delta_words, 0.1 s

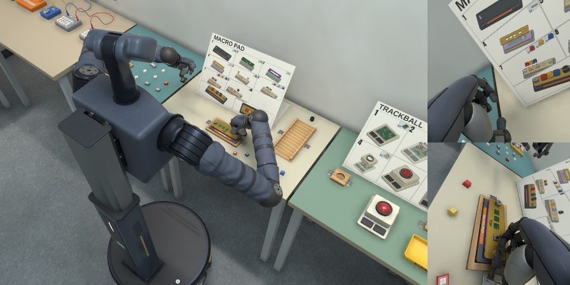R 97 1216 1003, 0 100 0, -52 0 85, 7, tips 18 31 107, 18 62 108, 7 44 74, -10 40 66, -21 39 59. L -127 1123 1275, 0 100 0, -47 0 -88, 17, tips 17 -24 106, 17 -70 108, 6 -43 74, -10 -40 66, -21 -39 59. Base. Camera 1236, -1 78 62, 100 1 0

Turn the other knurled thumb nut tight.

R left 1 cw 15 close 2t500502498i501498498m500500500r500500500l501500500 L right 0t500500500i500499500m500500500r500500500l500500500 B500500500
